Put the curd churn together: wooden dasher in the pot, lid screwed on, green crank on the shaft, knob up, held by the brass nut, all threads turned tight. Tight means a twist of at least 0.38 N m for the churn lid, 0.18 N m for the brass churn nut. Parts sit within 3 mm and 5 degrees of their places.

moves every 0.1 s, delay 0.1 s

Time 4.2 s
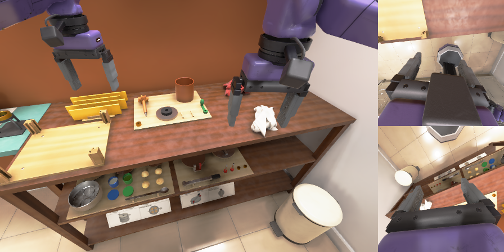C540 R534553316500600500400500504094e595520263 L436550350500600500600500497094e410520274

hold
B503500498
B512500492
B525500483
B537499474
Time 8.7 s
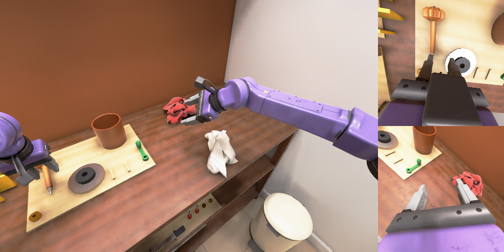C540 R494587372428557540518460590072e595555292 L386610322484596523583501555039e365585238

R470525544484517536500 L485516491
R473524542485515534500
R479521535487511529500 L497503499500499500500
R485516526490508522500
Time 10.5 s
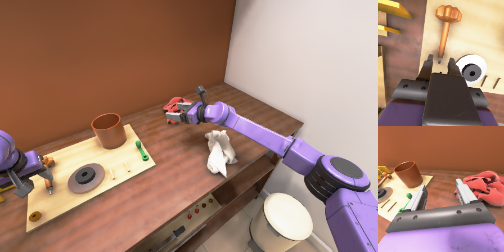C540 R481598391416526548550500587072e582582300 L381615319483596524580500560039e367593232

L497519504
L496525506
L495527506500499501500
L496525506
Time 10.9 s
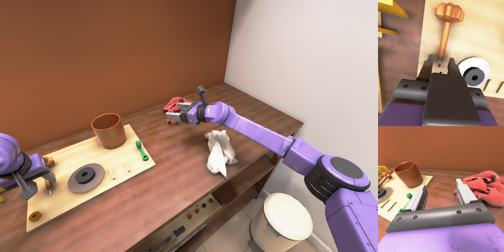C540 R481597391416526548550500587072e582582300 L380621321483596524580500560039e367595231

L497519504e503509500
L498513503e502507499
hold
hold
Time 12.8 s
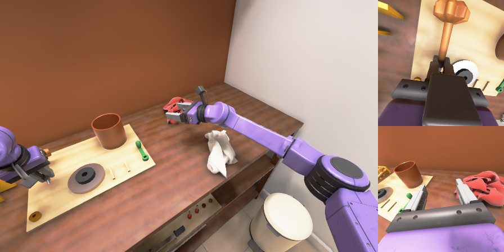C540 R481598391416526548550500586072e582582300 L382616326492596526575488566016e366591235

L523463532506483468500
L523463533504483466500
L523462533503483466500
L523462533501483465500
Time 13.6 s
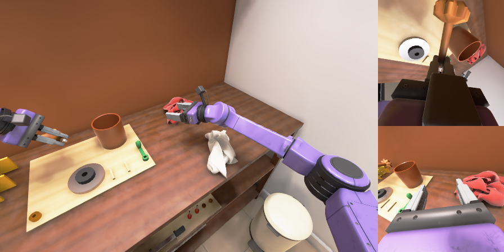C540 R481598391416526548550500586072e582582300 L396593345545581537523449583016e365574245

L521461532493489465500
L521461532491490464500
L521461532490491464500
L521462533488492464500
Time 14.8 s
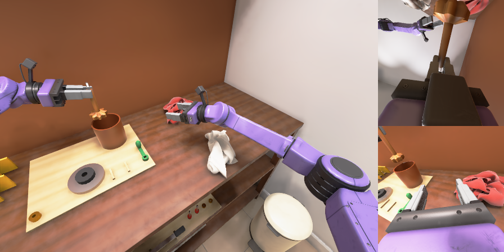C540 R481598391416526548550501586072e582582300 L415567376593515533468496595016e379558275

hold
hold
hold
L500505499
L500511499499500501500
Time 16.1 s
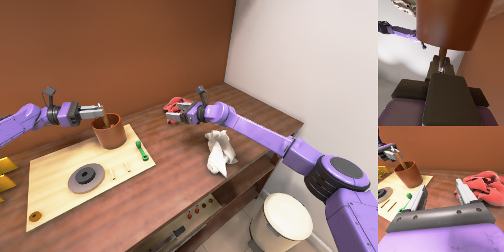C540 R481598391416526548550500586072e582582300 L416591378594511532467500594016e379566279

L500518500
L500511499
hold
hold
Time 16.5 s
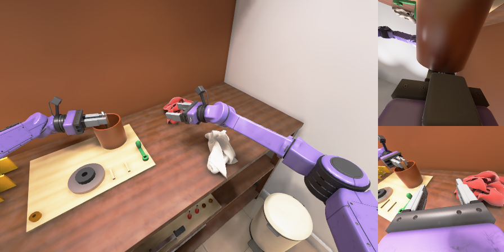C540 R481598391416526548550500586072e582582300 L416599378594511533467500594016e380569281

hold
hold
L500501500
R500500500 L500500499499500500522
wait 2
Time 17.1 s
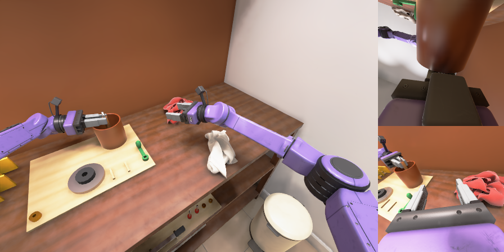C540 R481598391416526548550500587072e582582301 L416599378594511533467500594017e380569281

hold
L500499500
L497494499
L494487498500500501503
L490475494499500503500
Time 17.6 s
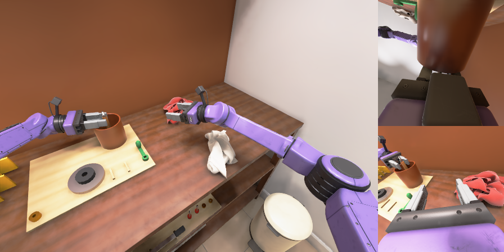C540 R481598391416526548550500587072e582582300 L416598377594511533467501594038e380569280

L489467491499501507506
L490467486497501514500
L494472481496501521508e489475477
L496485476495501526500
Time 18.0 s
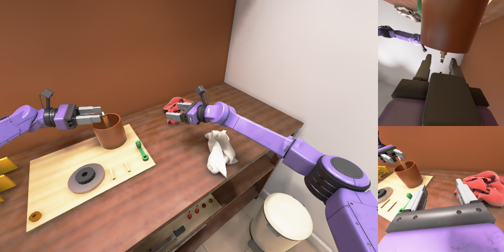C540 R481598391416526548550500587072e582582300 L413590375593517532468500595047e378564277

L498499471495502529507
L498513467494502531500
L498521465494503532508
L497526464493503532500
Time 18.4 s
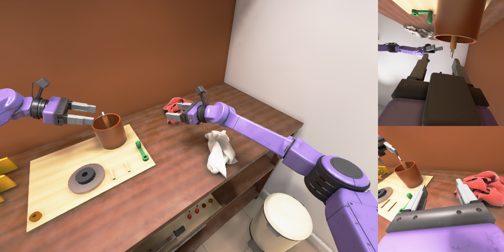C540 R481598391416526548550500587072e582583300 L412588367585544529469496595062e374558268

L497528463493504532506
L496528462493504532500
L496528462492504532500
L495527461492504532500e497493483
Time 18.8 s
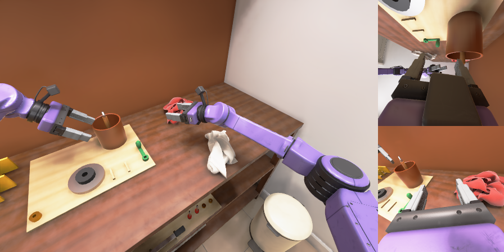C540 R481598391416526548550500587072e582583300 L411596356566572523474493596076e372554260

L495527461491504532500e499492487
L494526461491505532500
L494525461491505531503
L494524462491505531500
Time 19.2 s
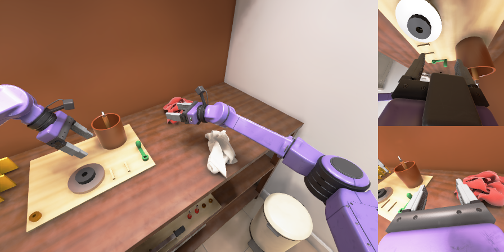C540 R481598391416526548550501587072e582582300 L410604344539591514481494598076e371552255

L495522463491505529500e508479499
L495518469492504524500e509480502
L496513477493503518500e508484503
hold
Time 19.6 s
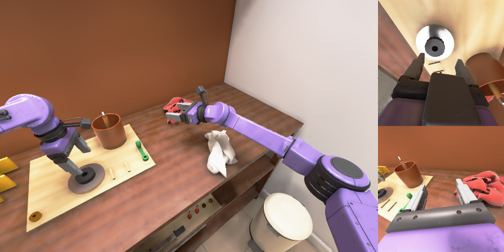C540 R481598391416526548550500587072e582583300 L408611333509600504487497599079e372547253

L499503493
L500501497499500502500
hold
hold
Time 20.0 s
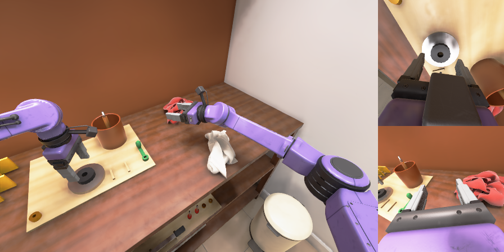C540 R481598391416526548550500587072e582582300 L407613329500600500489500599079e374544254

hold
L500504500
L500510500
L500519500
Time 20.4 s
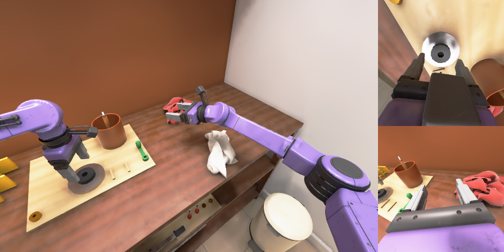C540 R481598391416526548550500587072e582582300 L408614329500600500489500599079e374544254

L500525499
L500528499e496511505
L500525499e496511504
L500519500
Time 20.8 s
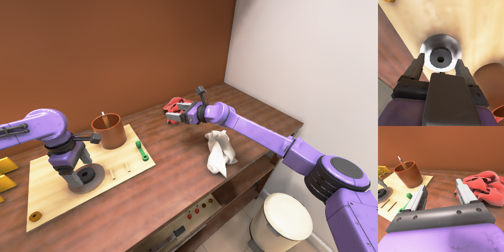C540 R481598391416526548550500586072e582583300 L407621329500600500489500599079e374546255

L500512500
hold
L500503500
hold
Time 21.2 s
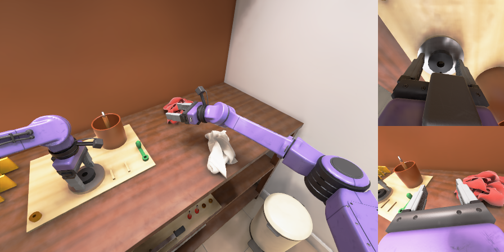C540 R481598391416526548550500586072e582583300 L407625329500600500489500599079e373548256

L500501500500500500460
L500500500500500500460
L501499500500500500460
L500499500500500500490
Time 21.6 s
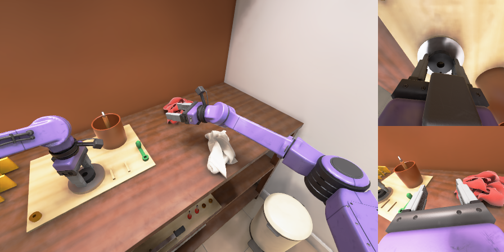C540 R481598391416526548550500587072e582583300 L408625329500600500489500599058e373548256

L500499500500500500490
L500499500500500500490
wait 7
L500499499
hold
hold
hold
L501493500
L501485500
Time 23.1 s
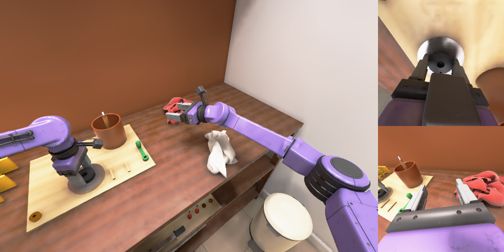C540 R481598391416526548550500587072e582583300 L407625329500600500489500599058e373548256

L501471501e503491495
L501460503e505486494
L501451510500498500500e510480500
L502448519500497500500e517473508
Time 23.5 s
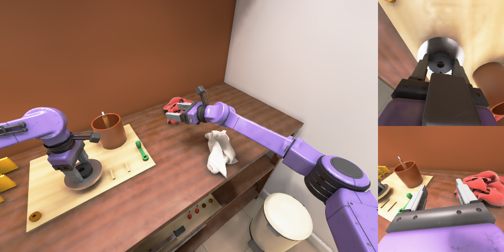C540 R481598391416526548550500587072e582582300 L408617330500600500489500599058e373546255

L504449531500494500500e525469520
L507452540500493500500e532469529
L509454547500492500500e536472535
L510455550500491500500e539477537
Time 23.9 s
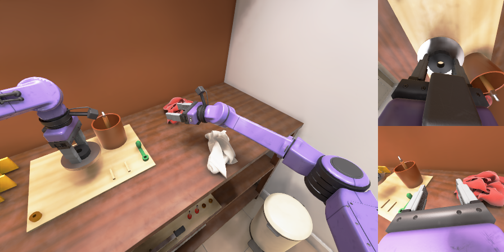C540 R481598391416526548550500586072e582582300 L409602339500600499482501598058e380537259

L509455551501491500500e540482539
L509456551501491500500e542487540
L508460551501491500500e544493541
L509466552501491500500e545501544
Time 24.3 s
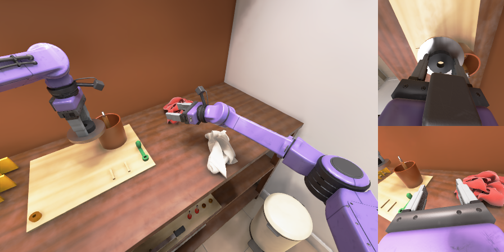C540 R481598391416526548550500586072e582582300 L411588354500600499473501596058e392530271

L508478552501492500500
L508490551501492501500
L506500543501494501500
L505505532501495501500
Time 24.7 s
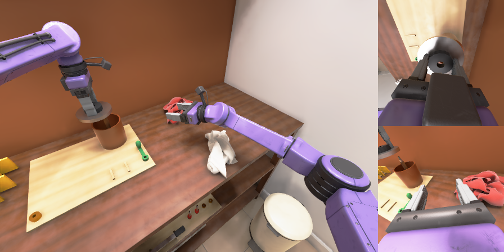C540 R481598391416526548550500586072e582582300 L414581370500600499465501594058e406532285

L502505519
hold
hold
hold
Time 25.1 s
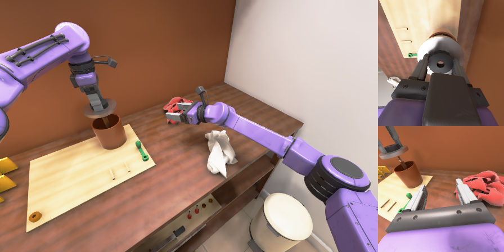C540 R481598391416526548550500586072e582582300 L415583377500600500462500592058e414538293

hold
L500499500
hold
L500501500
L499504500
L499511500
L498518500
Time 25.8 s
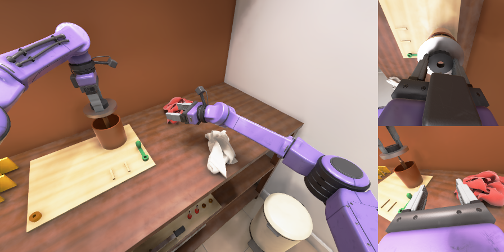C540 R481598391416526548550500587072e582582300 L415583377499600500462500592058e414538294

L499524500
L499527500500500499500
L500526500
L500524500e491506500
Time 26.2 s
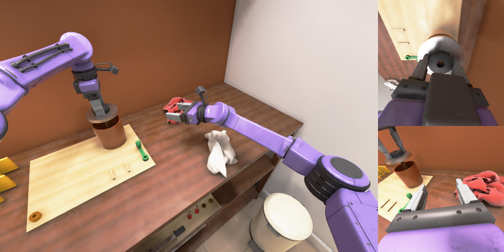C540 R481598391416526548550500587072e582582300 L414590377499600500462500592058e412539293

L500521499e492506500
L500518499
L500514499
L500510500
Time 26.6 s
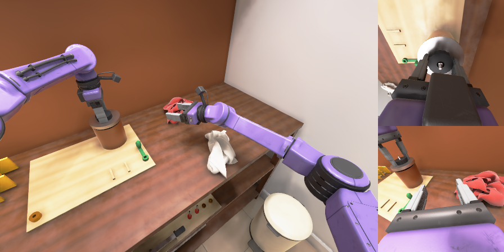C540 R481598391416526548550501587072e582582300 L414597377500600500462500592058e410540293

R497500498 L500506500
R492502496
R480505492 L500503500500513500500
R467508487 L500503500500537500500
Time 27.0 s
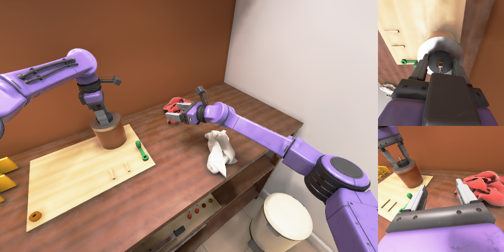C540 R480598390416526548550500587072e581582301 L414599377500600500462500592058e409541294

R456510483 L500503500500560500500
R449511479 L500503500500575500500e489511501
R445512477 L500503500500581500500
R444512476 L500503500500583500500
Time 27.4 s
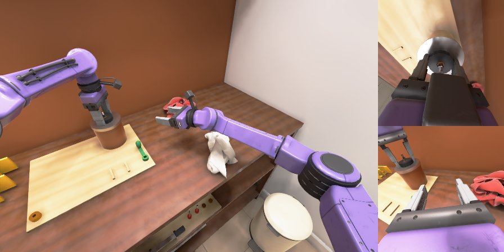C540 R469600386416526548550501587072e576580302 L414599377500600500508500600058e408542294

R443512476 L500503500500583500500e488515501
R444512477 L500503499500583500500
R445512477 L500503499500583500500
R446512478e446475496 L500503499500583500500
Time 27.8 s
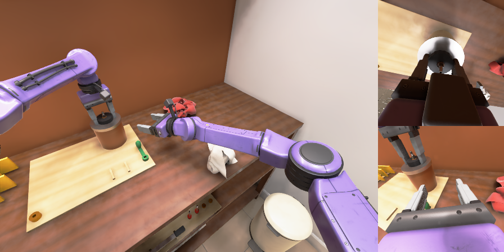C540 R451604378416526548550501587072e564572304 L414599377500600500582500557058e404546294

R450511480e448481493 L500503499500583500500
R454510482e452489492 L500503499500583500500
R463508485e462493492 L500503499500583500500
R472505489 L499503499500584500500
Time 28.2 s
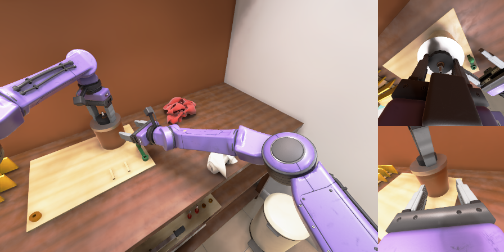C540 R435608372416526548550501587072e548566303 L415599377500600500596500473058e402550294

R483504493 L499503499500584501500e493516502
L499503500500584501500
L499503500500583501500
L499503500500583500500
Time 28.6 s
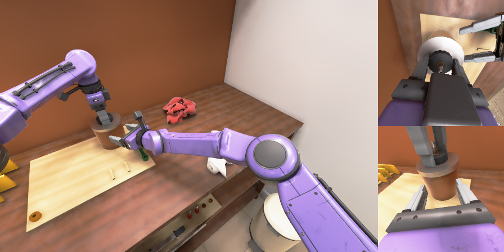C540 R428609369416526548550500587072e541565301 L415600377500600500540500408058e400554295

R499500500 L498503500500583500500e496515501
R499500500 L498503500500583500500
L498503500501583500500
L498503501501583500500
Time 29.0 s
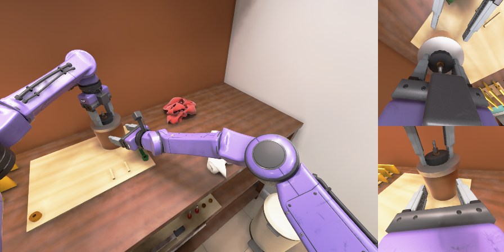C540 R428609369416526548550500586072e540565301 L415600377500600500455500411058e399558296

L498503501501583500500e497516502
L498503501501583500500
L499503501500583500500
L499503501500583500500
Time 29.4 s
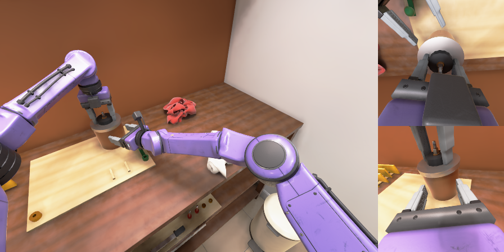C540 R428609369416526548550500586072e540565301 L414600377500600500403500478058e399562297

L499502501500570500500
L499502501500547500500
hold
L500502501
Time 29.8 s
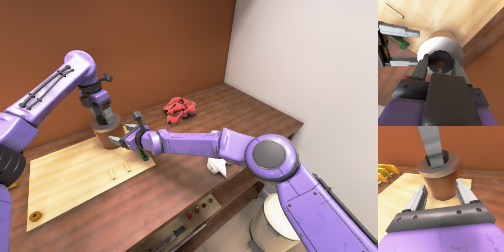C540 R428609369416526548550500587072e540565301 L414600377500600500415500552058e399564297

hold
hold
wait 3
R501501501
hold
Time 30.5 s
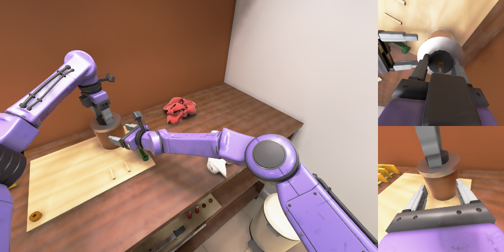C540 R428609369416526548550500586072e541565301 L414600377500600500419500558058e399565297

R501502501
R500501501
hold
hold
hold
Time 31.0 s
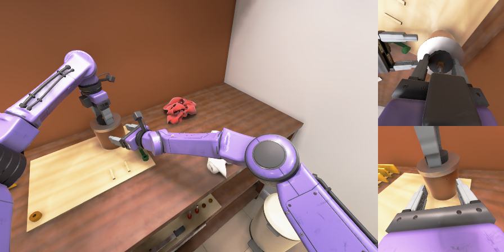C540 R428609369416526548550500587072e541566301 L414600377500600500419500558058e399565297

L500500501
L500499501500501500512e501503501
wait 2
L500499500500500500500
hold
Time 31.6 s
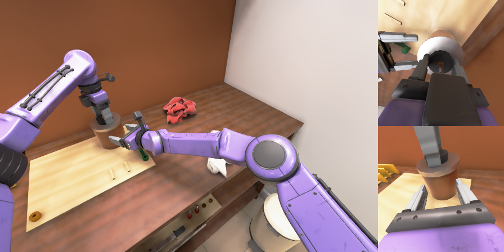C540 R428609369416526548550500587072e541565301 L414600377500600500419500559066e399565297

hold
L500499500500496500500
R500500500 L500498500500477500500
R499500500 L501497500500455500500
R498500501 L501498500500436500500e500490498
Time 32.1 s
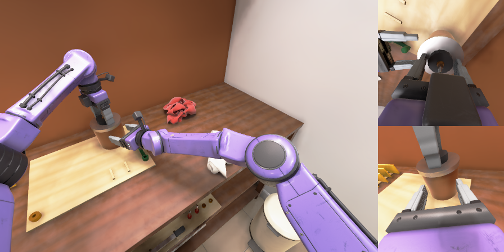C540 R428609369416526548550500587072e541565301 L414600377500600500416500555070e399565297

R497500501 L501499500500427500500
R497500502 L500500500500423500500
R497500502 L500500500500423500500e499490496
R497500502 L500500500500423500500
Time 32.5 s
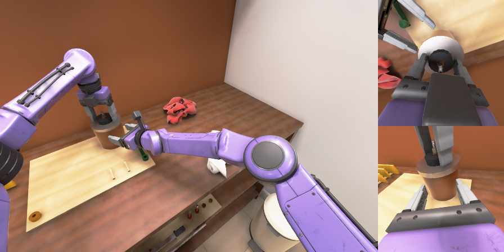C540 R427609369416526548550500587072e540566301 L414599377500600500401500487070e399561296

R497499502 L501500499500423500500
R497499502 L500500500500423500500e501489498
R497499502 L500500500500422500500
R497500502 L500500500500422500500
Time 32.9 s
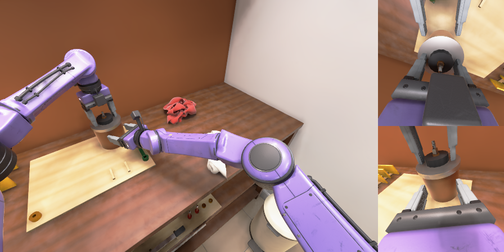C540 R426609370416526548550500587072e539568301 L414599377500600500442500418070e399558295

R497500502 L500500500500425500500e502490497
L500500499500439500500
R498499501 L500499500500456500460
L500500500500475500460
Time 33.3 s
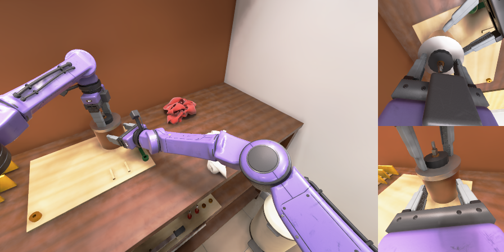C540 R425609371416526548550501586072e538569301 L414600377500600500518501402070e400555295

L501499500500488500460
L501499500500496500490
R500500500 L501500500500501500490
R499500501 L501503500500511500490
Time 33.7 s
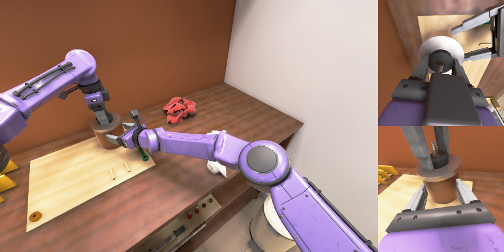C540 R425609371416526548550500587072e538569300 L414600377500600500539500408058e400554295

R498500501 L500506500500524500500
R497500502 L500509500500544500500
R497500502 L500511500500560500500e494515501
R497501502 L500512500500572500500e494518502
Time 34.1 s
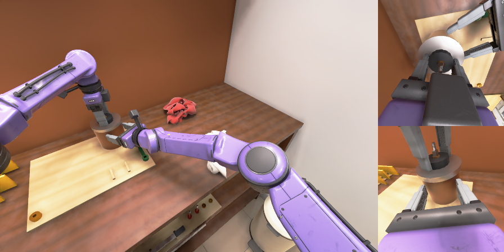C540 R424609371416526548550500587072e537570301 L414600377500600501521501402058e400554295

R497501503 L500511500499578500500e496517502
L500511500499580500500e496517502
R498501502500500500497 L500510500500580500500e495517502
L500510500500580500500
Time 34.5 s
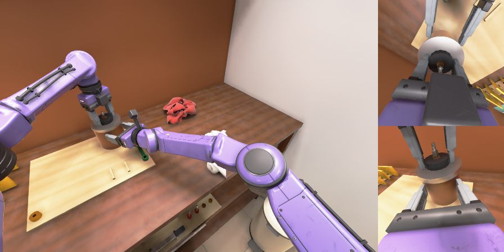C540 R424609372416526548550500587073e536572301 L414600378500600500447500416058e399558296

L500510500500579500500
R497501502 L500510500500574500500
L500510500499568500500
L500510500499558500500e498513501
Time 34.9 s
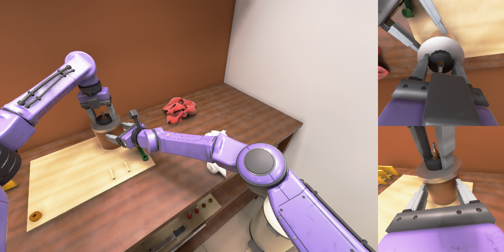C540 R424609372416526548550500587070e537572301 L414600378500600501402500483058e398562297

L500510500499550500500e498513500
L500510500499542500500e499512502
L501510500499535500500
L501510500499525500500
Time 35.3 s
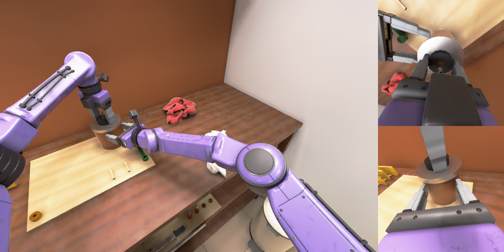C540 R424609372416526549550500586070e536571301 L414601378500600501407500537058e398565297

hold
R497501502
hold
hold
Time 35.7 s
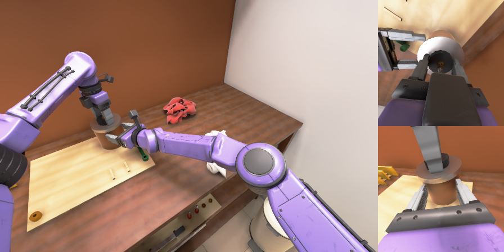C540 R424609372417525549551500586070e536571301 L414601378500600500415500553058e398565298

R500501500 L500504500500502500500
R503501498 L500500499500500500514
R504501498 L500499499
hold
hold
